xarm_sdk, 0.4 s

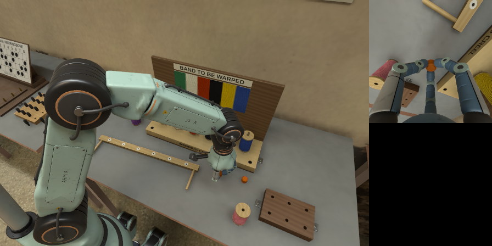R 301 -331 84, -1 0 -100, 100 0 -1, 16, tips 0 -14 146, 14 8 146, -15 9 146. Base. Camera -60 -399 753, 59 31 -75, 43 -90 -4
arm.set_servo_cartesian([301.4, -330.5, 83.9, -179.7, 0.2, 90.1])
arm.set_gripper_position(95)
arm.move_thumb(0.0, -14.2, 145.8)
arm.move_index(14.1, 8.3, 145.7)
arm.move_middle(-14.9, 8.9, 145.5)
base.move(0.0, 0.0, 0.0)

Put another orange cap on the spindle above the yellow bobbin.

arm.set_servo_cartesian([389.1, -328.1, 138.6, -179.9, 0.1, 90.1])
arm.set_gripper_position(7)
arm.move_thumb(0.0, -2.1, 139.9)
arm.move_index(-1.6, -1.0, 136.6)
arm.move_middle(0.3, -0.4, 136.6)
base.move(0.0, 0.2, 0.0)
